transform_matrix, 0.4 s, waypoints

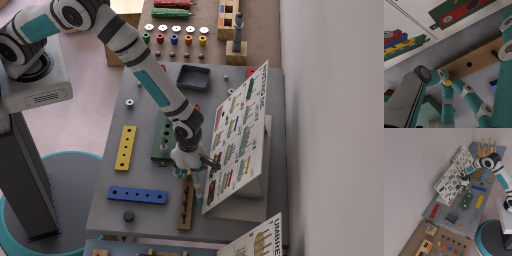R 446 -401 34, 0 0 -100, -95 30 0, 8, tips 0 -12 146, 102 -33 138, 7 9 146, -7 10 147, -102 -33 138. Base. Camera 191 -1216 1346, 19 59 -79, 95 -31 0
matrix: -0.299 -0.954 -0.002 0.446 -0.954 0.299 -0.003 -0.401 0.003 0.001 -1.000 0.034; gripper: 0.008; thumb: 0.000 -0.012 0.146; index: 0.102 -0.033 0.138; middle: 0.007 0.009 0.146; ring: -0.007 0.010 0.147; little: -0.102 -0.033 0.138
base: 0.000 0.000 0.000

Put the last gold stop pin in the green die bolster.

matrix: -0.299 -0.954 -0.002 0.446 -0.954 0.299 -0.003 -0.401 0.003 0.001 -1.000 0.064; gripper: 0.000; thumb: 0.000 -0.002 0.140; index: 0.091 -0.030 0.144; middle: 0.001 0.003 0.141; ring: -0.001 0.002 0.141; little: -0.093 -0.030 0.144
